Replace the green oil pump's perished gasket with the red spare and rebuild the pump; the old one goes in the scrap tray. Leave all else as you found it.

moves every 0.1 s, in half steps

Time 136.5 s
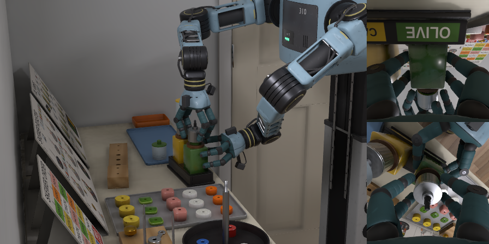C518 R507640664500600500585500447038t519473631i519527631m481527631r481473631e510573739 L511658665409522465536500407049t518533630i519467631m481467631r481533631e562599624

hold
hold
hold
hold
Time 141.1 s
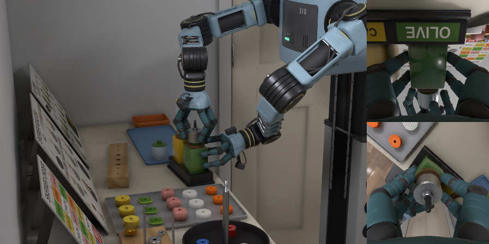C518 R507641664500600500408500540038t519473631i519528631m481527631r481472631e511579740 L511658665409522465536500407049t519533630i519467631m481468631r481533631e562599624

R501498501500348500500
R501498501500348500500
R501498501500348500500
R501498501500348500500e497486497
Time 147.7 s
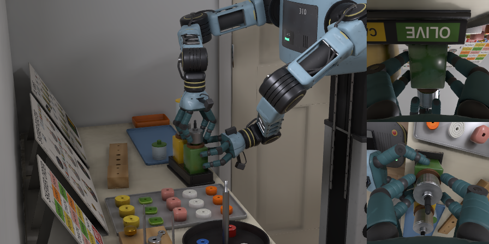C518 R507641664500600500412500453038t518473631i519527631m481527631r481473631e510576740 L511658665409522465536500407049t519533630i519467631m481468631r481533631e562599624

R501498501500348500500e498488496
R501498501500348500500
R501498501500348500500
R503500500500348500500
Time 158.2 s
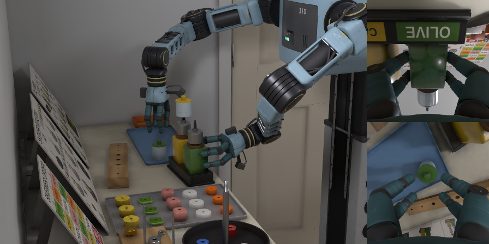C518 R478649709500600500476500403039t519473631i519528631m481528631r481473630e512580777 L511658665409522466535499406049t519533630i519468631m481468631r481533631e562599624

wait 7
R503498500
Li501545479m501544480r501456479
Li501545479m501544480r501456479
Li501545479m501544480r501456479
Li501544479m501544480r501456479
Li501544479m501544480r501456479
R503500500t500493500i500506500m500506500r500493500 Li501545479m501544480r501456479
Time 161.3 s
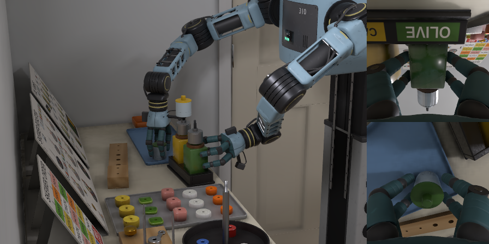C518 R479668709500600500476500403036t519474631i519527631m481527631r481473631e513587773 L511658665409522466535499406049t519533630i519468631m481468631r481533631e562599624

Rt500511500i500489500m500488500r500511500 Li501545479m501544480r501456479
Rt500503499i500495499m500494498r500505499 Li501545479m501544480r501456479
Rt500513495i500479492m500478491r500521492 Li501544479m501544480r501456479
Rt500524489i500464481m500463479r500536481 Li501545479m501544480r501456479
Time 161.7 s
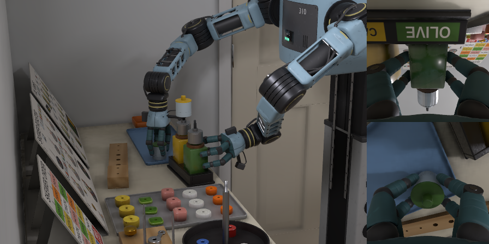C518 R479668709500600500476500403024t519480630i519520630m481520630r481479630e513587773 L511658665409522466535499406049t519533630i519467631m481468631r481533631e562599624

Rt500528486i500460475m500458474r500541475 Li501545479m502544480r501456479
Rm500460475 Li501545479m502544480r501455479
Rt499525487 Li501545479m502544480r502455479
R503496500 Li502545479m502544480r502456479
R503488500 Li502544479m502544480r502456479
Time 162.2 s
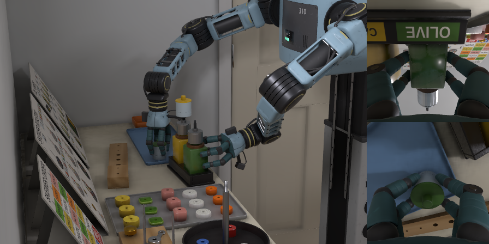C518 R479668709500600500476500403021t520481629i519519630m481519630r481480630e513587773 L511658665409522466535499406049t519533630i519468631m481468631r481533631e562599624

R501474501 Li502544479m502544480r502456479
R501454501 Li502544479m502544480r502456479
R501432501 Li502545479m502544480r502456479
R503408500 Li502545479m502544480r502455479
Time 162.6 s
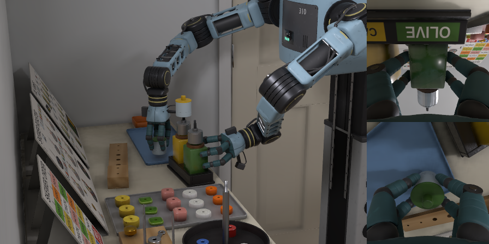C518 R478664709500600499476499403021t520482629i519519630m481519630r481480630e512584775 L511658665409522466535499406049t519533630i519467631m481468631r481533631e562599624

R503388500 Li502545479m502544480r502455479
R503368500 Li502545479m502544480r502455479
R503356500e489442512 Li502545479m502544480r502456479
R503348500501500499500 Li502544479m502544480r502456479
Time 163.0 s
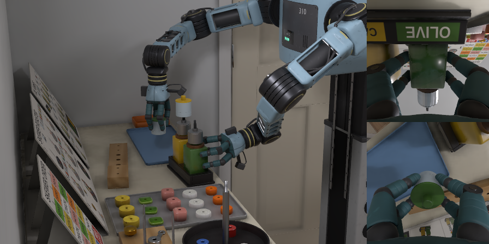C518 R479647709499600499476499403021t520482629i519519630m481519630r481480630e511578778 L511658665409522466535499406049t519533630i519468631m481468631r481533631e562599624

R503344500 Li502544479m502544480r502456479
R503344500 Li502545479m502544480r502456479
R506350497 Li502545479m502544480r502455479
R512366484501502499500 Li502545479m502544480r502455479
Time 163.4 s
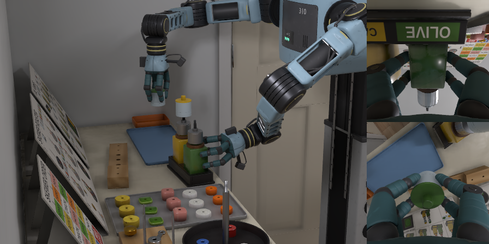C518 R479621709499600499476499403021t520482629i519519630m481519630r481480630e510569780 L511658665409522465535499406049t519533630i519468631m481468631r481533631e562599624

R523388464501506499500 Li502545479m502544480r502455479
R539420435501514499500e482466445 Li502544479m502544480r502456479
R553450410501524499500 Li502544479m502544480r502456479
R565474389500534500500t498524489i501461475m501461475r501539475 Li502544479m502544480r502456479
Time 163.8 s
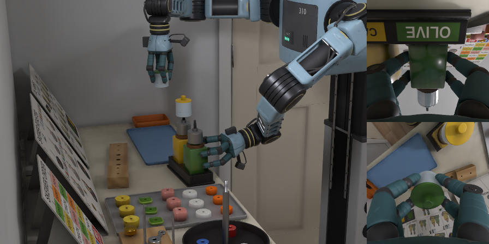C518 R483607702500600500470500404020t520482629i519519630m481519630r481480630e508563773 L511658665409522465535499406049t519533630i519467631m481468631r481533631e562599624

R573488377500540500500 Li502545479m502544480r502455479
R576496371500544500500 Li502545479m502544480r502455479
R574498373499542499500 Li502545479m502544480r502455479
R569500384499538499500e500496394 Li502545479m502544480r502456479
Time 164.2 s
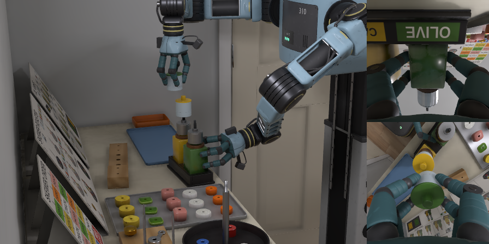C518 R494606683500600501450501413021t520482629i519519630m481519630r481480630e506563757 L511658665409522466535500406049t519533630i519467631m481468631r481533631e562599624

R561500399497530500500e506494408 Li502545479m502544480r502456479
R549500420499522501500e510492425 Li502544479m502544480r502456479
R539498441499514501500 Li502544479m502544480r502456479
R524498465 Li502544479m502544480r502456479
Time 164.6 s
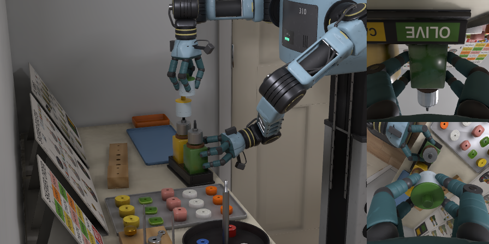C518 R502606669500600501439501421021t520482629i519519630m481519630r481480630e508562744 L511658665409522466535500406049t519533630i519467631m481468631r481533631e562599624

R513498483 Li502544479m502544480r502456479
Li502544479m502544480r502456479
Li502544479m502544480r502456479
Ri501461475m501461475r501539475 Li502544479m502544480r502456479
Ri501461475m501461475r501539475 Li502544479m502544480r502456479
Ri501461475m501461475r501539475 Li502544479m502544480r502456479
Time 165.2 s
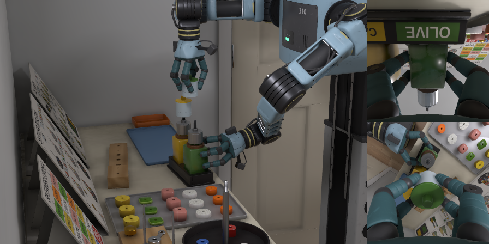C518 R503606667500600500438500422021t519482629i519519630m481519630r481480630e508562742 L511658665409522466535500406049t519533630i519467631m481468631r481533631e562599624

Rt498523489i501461475m501461475r501539475 Li502544479m502544480r502456479
Ri501461475m501461475r501539475 Li502544479m502544480r502456479
R503498503i501462475m501461475r501539475 Li502544479m502544480r502456479
Ri501462475m501461475r501539475 Li502544479m502544480r502456479
Ri501462475m501461475r501539475 Li502544479m502544480r502456479
Ri501462475m501461475r501539474 Li502544479m502544480r502456479
Ri501462475m501461475r501539474 Li502544479m502544480r502456479
R501500501i502462475m502461475r501539474 Li502544479m502544480r502456479
Ri502462475m502461475r502539475 Li502544479m502544480r502456479
R504506498i502462476m502461475r502539475 Li502544479m502544480r502456479
R508518497i502462476m502461475r502539475 Li502544479m502544480r502456479
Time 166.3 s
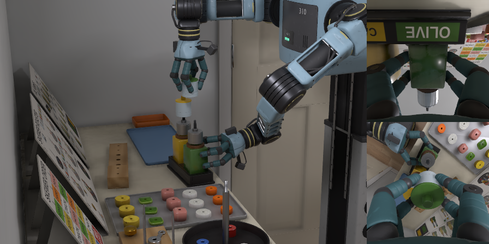C518 R503606667500600500438500422021t519482629i519519630m481519630r481480630e508562742 L511658665409522466535500406049t519533630i519467631m481468631r481533631e562599624

R514536491i502462475m502461475r502539474 Li502544479m502544480r502456479
R519554488i502462475m502461475r502539474 Li502544479m502544480r502456479
R521564486i502462475m502461475r502539474 Li502544479m502544480r502456479
R517566488i502462475m502461475r502539474 Li502544479m502544480r502456479
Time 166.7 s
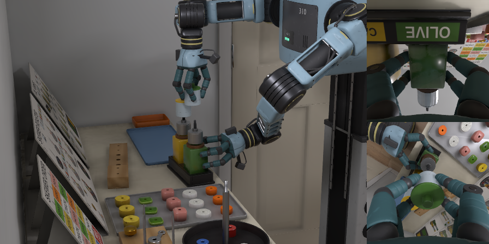C518 R505613665500600500438500422021t519482629i519519630m481519630r481480630e509565741 L511658665409522466535500406049t519533630i519467631m481468631r481533631e562599624

R512558492i502462475m502461475r502539475 Li502544479m502544480r502456479
R506548497i502462475m502461475r502539475 Li502544479m502544480r502456479
R506534500i502462475m502461475r502539475 Li502544479m502544480r502456479
Rt498523490i502462475m502461475r502539474 Li502544479m502544480r502456479
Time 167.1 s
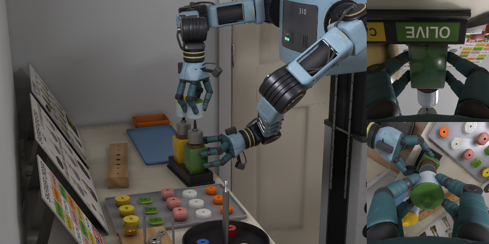C518 R507621664500600500438500422021t519482629i519519630m481519630r481480630e509569740 L511658665409522466535500406049t519533630i519467631m481468631r481533631e562599624

Ri502462475m502461475r502539474 Li502544479m502544480r502456479
R501502501500502500500i502462475m502461475r502539474 Li502544479m502544480r502456479
Ri502462475m502461475r502539474 Li502544479m502544480r502456479
Ri502462475m502461475r502539474 Li502544479m502544480r502456479
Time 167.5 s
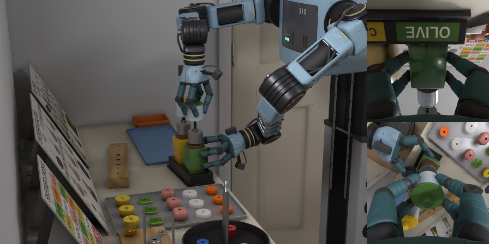C518 R507622664500600500437500422021t519482629i519519630m481519630r481480630e509570740 L511658665409522466535500406049t519533630i519467631m481468631r481533631e562599624

Ri502462475m502461475r502539474 Li502544479m502544480r502456479
R503500503i502462475m502461475r502540474 Li502544479m502544480r502456479
R503502503i502462475m502461475r502540474 Li502544479m502544480r502456479
R501504501i502462475m502461475r502540474 Li502544479m502544480r502456479
R501508501i502462475m502461475r502540474 Li502544479m502544480r502456479
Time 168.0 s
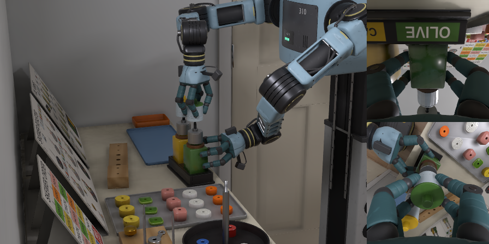C518 R507623664500600500437500422021t519482629i519519630m481519630r481480630e509570740 L511658665409522466535500406049t519533630i519467631m481468631r481533631e562599624

R501510501i502462475m502461475r502540474 Li502544479m502544480r502456479
R503512500i502462475m502461475r502540474 Li502544479m502544480r502456479
R503512500i502462475m502461475r502540474 Li502544479m502544480r502456479
R503512500i502462475m502461475r502540474 Li502544479m502544480r502456479
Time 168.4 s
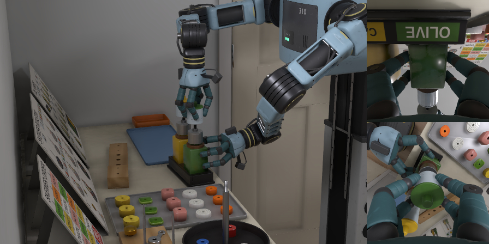C518 R507625664500600501437500422021t519482629i519519630m481519630r481480630e509571740 L511658665409522466535500406049t519533630i519467631m481468631r481533631e562599624

R501510501i502462475m502461475r502540474 Li502544479m502544480r502456479
R501510501i502462475m502461475r502540474 Li502544479m502544480r502456479
R503510503i502462475m502461475r502540474 Lt499472492i502544479m502544480r502456479
Ri502462475m502461475r502540474 Li502544479m502544480r502456479
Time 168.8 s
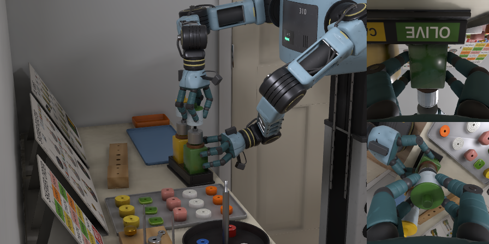C518 R507626664500600500437500422021t519482629i519518629m481519630r481480630e509571740 L511658665409522466535500406049t518533630i519467631m481468631r481533631e562599624

R501498501i502462475m502461475r502540474 Li502544479m502544480r502456479
R501498501i502462475m502461475r502540474 Li502544479m502544480r502456479
Ri502462475m502461475r502540474 Li502544479m502544479r502456479
Ri502462475m502461475r502540474 Li502544479m502544479r502456479
Ri502462475m502461475r502540474 Li502544479m502544479r502456479
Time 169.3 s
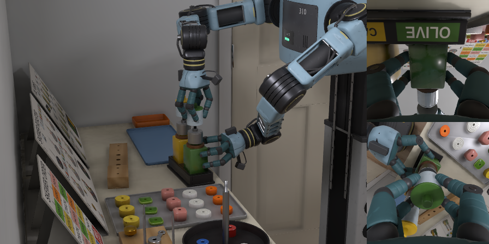C518 R507626664500600500437500422021t519482629i519518629m481519630r481480630e509572740 L511658665409522466535500406049t518533630i519468631m481468631r481533631e562599624

Ri502462475m502461475r502540474 Li502544479m502544480r502456479
Ri502462475m502461475r502540474 Li502545479m502545479r502456479
R501496501i502462475m502461475r502540474 Li502545479m502545479r502455479
R501494501i502462475m502461475r502540474 Li502545479m502545479r502455479
R501492501i502462475m502461475r502540474 Li502545479m502545479r502455479
R503492503i502462475m502461475r502540474 Li502545479m502545479r502456479
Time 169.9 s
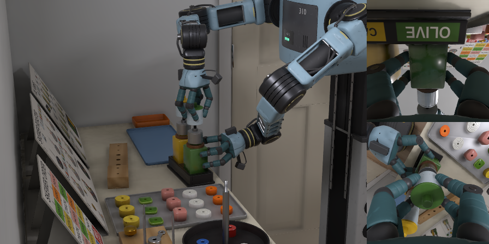C518 R506625664500600500437500422021t519482629i519518629m481519630r481480630e509571740 L511658665409522466535500406049t518533630i519468631m481468631r481533631e562599624

Ri503462475m503461475r502540474 Li502545479m502545479r502456479
Ri503462475m503461475r502540474 Li502545479m502545479r502456479
R503496500i503462475m503461475r502540474 Li502545479m502545479r502456479
Ri503462475m503461475r503540474 Li502545479m502545479r502455479
Ri503462475m503461475r503540473 Li502545479m502545479r502455479
Ri503462475m503461475r503540473 Li502545479m502545479r502455479
Ri503462475m503461475r503540473 Li502545479m502545479r502455479
R501502501i503462475m503461475r503540473 Li502545479m502545479r502455479
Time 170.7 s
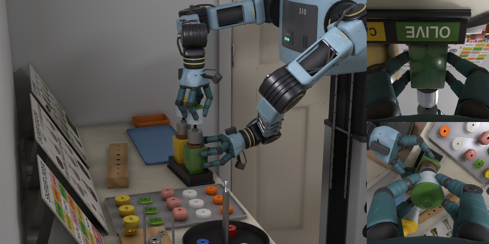C518 R507625664500600500437500422021t519482629i519518629m481519630r481480630e509571740 L511658665409522466535500406049t518533630i519468631m481468631r481533631e562599624

R501506501i503462475m503461475r503540473 Li502545479m502545479r502455479
Ri503462475m503461475r503540473 Li502545479m502545479r502455479
Ri503462475m503461475r503540473 Li502545479m502545479r502456479
Ri503462475m503461475r503540473 Li502545479m502545479r502456479
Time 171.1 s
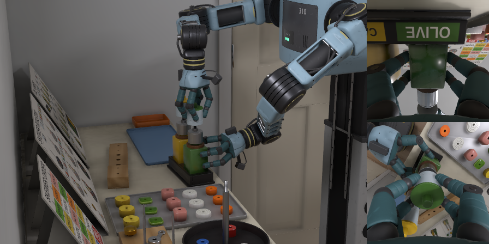C518 R507626664500600500437500422021t519482629i519518629m481519630r481480630e509571740 L511658665409522466535500406049t518533630i519468631m481468631r481533631e562599624

Ri503462475m503461475r503540473 Li502545479m502545479r502456479
Rt498523490i503462475m503461475r503540473 Li502545479m502545479r502455479
Ri503462475m503461475r503540473 Li502545479m502545479r502455479
Rt499518493i502469483m502469483r502532482 Lt500478495i501535487m501535487r501465487
Rt500506498i501489496m501488496r501512496 Lt500492499i501513498m501513498r501487498
Rt500499500i500501500m500501500r500499500 Lt500501500i500499500m500499500r500501500e507508495
Rt500497500i500503500m500503500r500497500 Lt500503500i500497500m500497500r500503500
Rt499495500i500504500m500505500r500496500 Lt500505500i500495500m500495500r500504500
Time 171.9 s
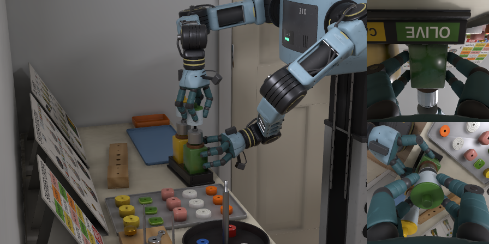C518 R507626664500600500437500422024t520480629i519520630m481521630r481478630e509572740 L511658665409522466535500406053t518535631i519466631m481466631r481535631e563599623

Rt499486501i500514500m500514500r500487500 Lt500507500i500493500m500492500r500507500
Rt499484502i500516501m500516501r500485501 Lm500494500
Rt499490501i500512501m500511501r500490501 L503500500t501503500r500504500
Rt500497501i500504501m500504501r500496501 Li500499500m500499500r500501500
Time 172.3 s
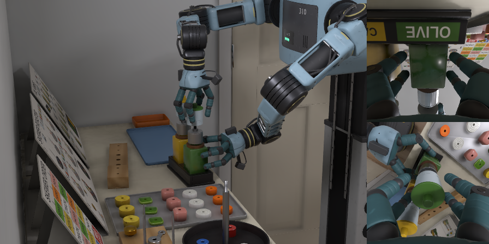C518 R506626664500600500437500422055t519464631i519535631m481535631r481465631e509572740 L511658665409522466535500406067t518542631i519459631m481459631r481541631e563600623

Rt500501500
Rm500499500r500501500
hold
R501494501 L503498503e508508494
R503480503 Le512512492
